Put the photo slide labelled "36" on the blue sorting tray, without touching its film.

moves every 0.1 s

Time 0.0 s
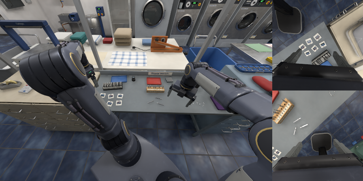C550 R564619331500600500578500437110e565540255 L424611362500600500423500563110e455533292

R500499499 L500499498500500500460
L503500501500500500460
L508501505500500500460
L516504511499502501500
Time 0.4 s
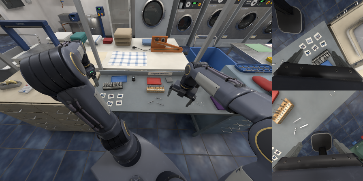C550 R564619331500600500578500437110e565540256 L426611364500600500423500563092e455534293

L524506518497504503463
L529508522494507506500
L531509523492511508500
L530509521491512510500
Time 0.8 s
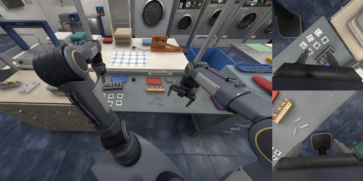C550 R564619331500600500578500437110e565540255 L438615373490599491431500572062e452536301

L529509521491513511500
L528510520491513511500
L527510520491513511500
L527511520492512512500
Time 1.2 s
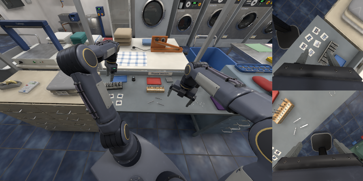C550 R564619331500600500578500437110e565540255 L449620382472594481446500584062e453542317

L527511520493512512500
L527512520494513513500
L526513520495513513500
L525515520495513513500
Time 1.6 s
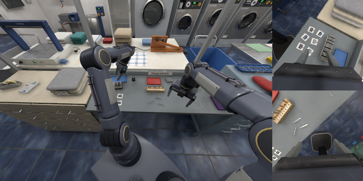C550 R564619331500600500578500437110e565540255 L460625391451585480462500592062e460550332

L524516519495513513500
L523518519496513514500
L522520518497513514500
L519524517497512513500
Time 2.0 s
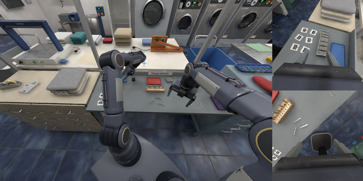C550 R564619331500600500578500437110e565540255 L470634400432572486480500598062e472560344

L516527516498510512500e524529522
L510527513499508509500
L505527508500506506500
L500522504500503503500
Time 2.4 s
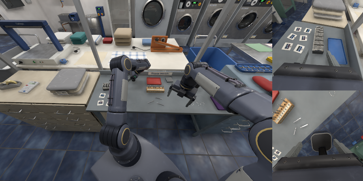C550 R564619331500600500578500437110e565540255 L473645405423563492490500599062e480570351

L498517501
L498510500
L499505498
hold
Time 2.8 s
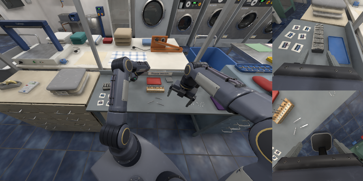C550 R564619331500600500578500437110e565540255 L473649405423563492490500599062e481573353

hold
L500499499
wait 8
L500498498
L500498497
hold
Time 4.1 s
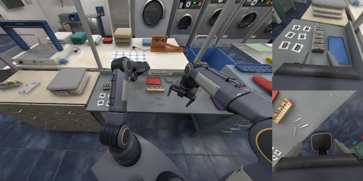C550 R564619331500600500578500437110e565540255 L473649405423563492490500599062e480573353

hold
hold
L497502499
L494506499
L489511499
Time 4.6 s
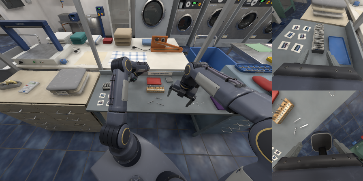C550 R564619331500600500578500437110e565540255 L471651405423563492490500599062e480573353

L486515499501500501500
L486515499
L490511499
L493507498
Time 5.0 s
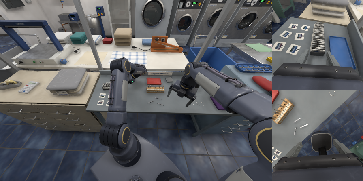C550 R564619331500600500578500437110e565540255 L466657405422562492490500599062e478575355

L496505498
L498502498
L499501499
hold
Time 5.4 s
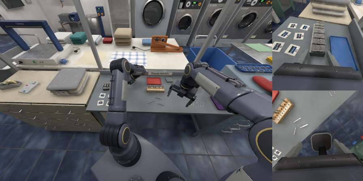C550 R564619331500600500578500437110e565540255 L465659405422562492490500599062e478576355

hold
L500499498
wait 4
L500499499500500500497
hold
hold
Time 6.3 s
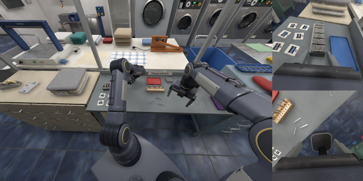C550 R564619331500600500578500437110e565540255 L465659405422562492490500599062e478576355

hold
L500498499500500500497
hold
L500499498500500500497
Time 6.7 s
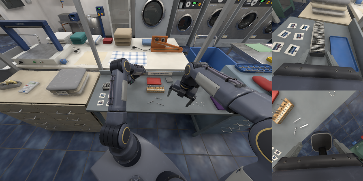C550 R564619331500600500578500437110e565540255 L465659405422562492490500599056e478576355

hold
L500499499500500500497
hold
L500499499501500500497
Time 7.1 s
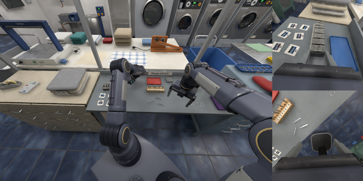C550 R564619331500600500578500437110e565540255 L465659405422562492490500599050e478576355

hold
hold
L500499498500500500497
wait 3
L500494499
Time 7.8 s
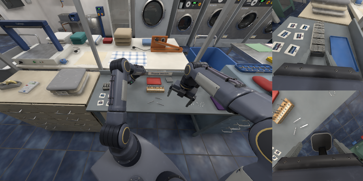C550 R564619331500600500578500437110e565540255 L465659405422563492490499599049e478575355

L500489499
L501484499
L501480499
L500476499
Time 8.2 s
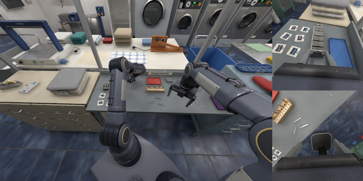C550 R564619331500600500578500437110e565540255 L465653405422563492490499599049e477572353

L499474499500500499500
L496475502501499493500
L494478504501498487500e478486490
L491483506502498483500
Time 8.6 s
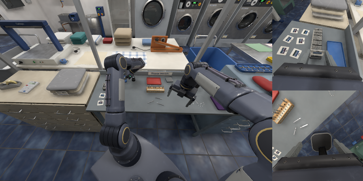C550 R564619331500600500578500437110e565540255 L463643406429570492489500599049e472566349

L492488507502498482500
L493491508502497482500
L494493508503497481500
L494495509503498481500
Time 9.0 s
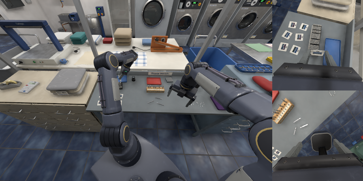C550 R564619331500600500578500437110e565540255 L461639410450586492485500599049e463562345

L495496508503498481500
L496497509503498481500
L496498510504498481500
L496499510504498482500
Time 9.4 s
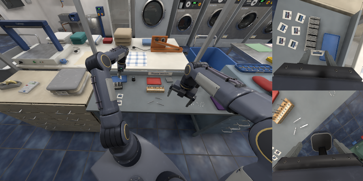C550 R564619331500600500578500437110e565540255 L459639415476597496482500598049e455562343

L496500510504497482500
L496502511504497481500
L496504511504498481500
L496505511504498482500
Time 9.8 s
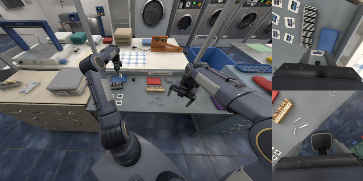C550 R564619331500600500578500437110e565540255 L457640419502600500479500598049e447565342

L496507511504498481500
L496508511504498481500
L495510512505498482500
L495511512505498482500
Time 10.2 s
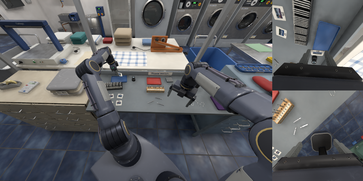C550 R564619331500600500578500437110e565540255 L455644425528596507476500597049e439573343

L494513512505498482500
L493517511505498482500
L494520510504498484500
L495522508503498488500
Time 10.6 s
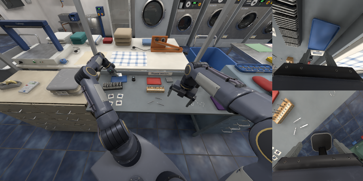C550 R564619331500600500578500437110e565540255 L452651430551585514473501596049e431585345

L498521505503499492500
L499517501502499496500
L500510499
L500504499
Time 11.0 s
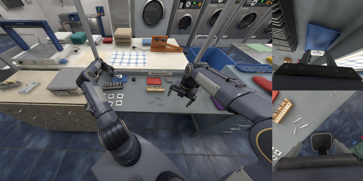C550 R564619331500600500578500437110e565540255 L452658432557581516472500596049e429591346

hold
hold
L500499498
L500500498
L500503498
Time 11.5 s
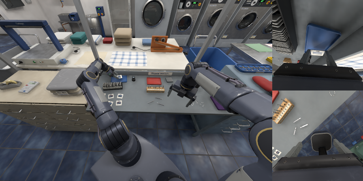C550 R564619331500600500578500437110e565540255 L452659432556581517472500596049e429592347

L500507498
L500512498
L500514498
L500512499500501500500
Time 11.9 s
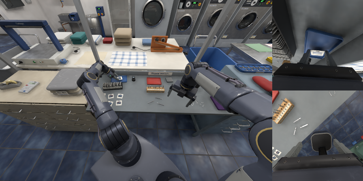C550 R564619331500600500578500437110e565540255 L452664432556581516472500596049e428594347

L500509499
L501506499
L500503498
hold
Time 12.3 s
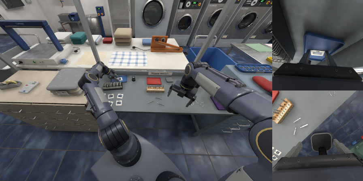C550 R564619331500600500578500437110e565540255 L452667432557581516473500596049e429596348

hold
hold
L500499499500500500507
hold
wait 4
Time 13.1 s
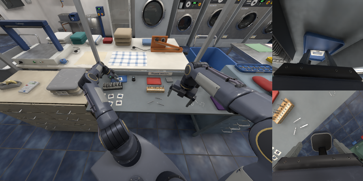C550 R564619331500600500578500437110e565540255 L451667432557581516473500596050e428597348

hold
hold
hold
L500493498
L500486498
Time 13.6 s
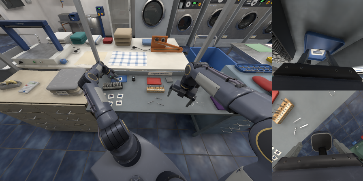C550 R564619331500600500578500437110e565540255 L451666432557581516473500596056e429596348

L497473498
L493463497
L489457495
L486456494
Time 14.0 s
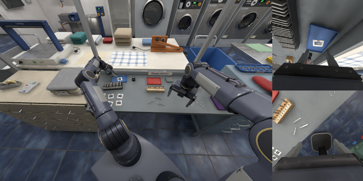C550 R564619331500600500578500437110e565540255 L448651431557581516473500596056e429589345

L487463495
L489470495
L492480496500500500500
L494487497
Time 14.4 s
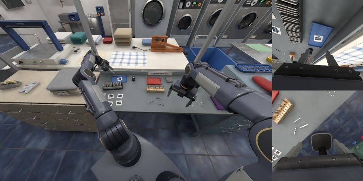C550 R564619331500600500578500437110e565540255 L444640429556581516472500596056e429585344

hold
hold
hold
hold
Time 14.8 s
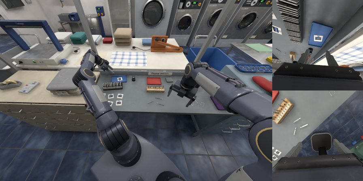C550 R564619331500600500578500437110e565540255 L443640429557581516472500596056e429585344

hold
hold
hold
hold
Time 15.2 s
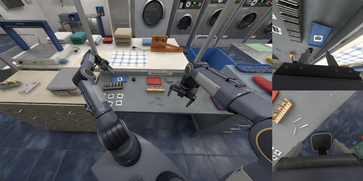C550 R564619331500600500578500437110e565540255 L443640429557581516472500596056e429585344

hold
hold
hold
hold
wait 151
done
